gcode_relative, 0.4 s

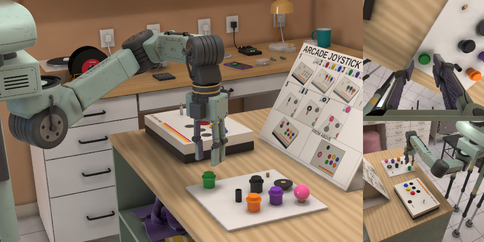R 560 -260 89, 0 1 -100, 47 -88 0, 40. Base. Camera -41 -1439 602, 39 87 -31, 90 -43 -5

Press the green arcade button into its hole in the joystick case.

G91 G1 X-2.3 Y-3.1 Z-3.0
